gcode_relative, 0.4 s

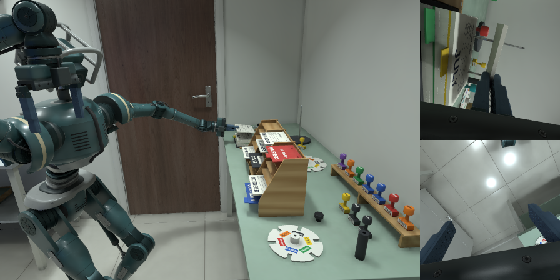R 356 -323 447, 0 0 -100, 0 100 0, 110. L 485 784 101, 94 33 -11, 10 4 99, 4. Base. Camera 878 -765 594, -33 88 -33, 94 33 -4

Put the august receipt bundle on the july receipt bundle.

T2 G91 G1 X0.1 Y0.0 Z-28.3 A0.0 B0.0 C0.0 S19.0
